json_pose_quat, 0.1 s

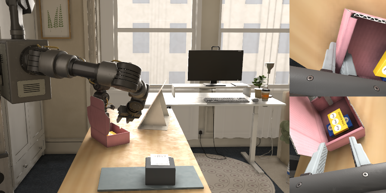R 485 -225 156, 6 75 -65, 96 -23 -18, 44. L 505 44 25, 0 0 -100, -6 -100 0, 9. Base. Camera -328 -1518 603, 58 79 -20, 80 -59 0
{"right": {"position": [0.485, -0.225, 0.156], "rotation": [0.315, -0.737, -0.534, -0.271], "gripper": 0.044}, "left": {"position": [0.505, 0.044, 0.025], "rotation": [0.000, 1.000, -0.030, 0.002], "gripper": 0.009}, "base": [0.000, 0.000, 0.000]}

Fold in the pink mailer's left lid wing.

{"right": {"position": [0.452, -0.241, 0.156], "rotation": [0.382, -0.663, -0.534, -0.360]}, "left": {"position": [0.505, 0.044, 0.024], "rotation": [0.000, 1.000, -0.031, -0.001], "gripper": 0.000}}
